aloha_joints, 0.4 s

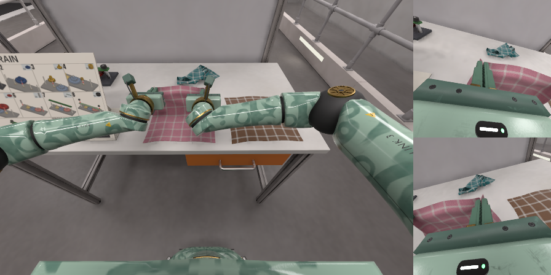R joints 90 7 -106 87 32 -94 133, 651 9 976, 97 -1 -25, -1 -100 1, 2. L joints 77 44 -88 105 12 -72 113, 661 203 976, 97 1 -25, 1 -100 1, 2. Torso joints 298. Base. Head 0 52. Camera 157 0 1326, 62 0 -79, 0 -100 0
[1.336, 0.769, -1.540, 1.826, 0.217, -1.256, 1.970, 0.02, 1.575, 0.130, -1.858, 1.519, 0.567, -1.649, 2.329, 0.02, 0.298, 0.000, 0.000, 0.000, 0.001, 0.906]

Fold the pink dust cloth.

[1.297, 0.786, -1.538, 1.861, 0.219, -1.273, 1.986, 0.00, 1.540, 0.137, -1.849, 1.557, 0.580, -1.690, 2.341, 0.02, 0.297, 0.000, 0.000, 0.000, 0.000, 0.906]
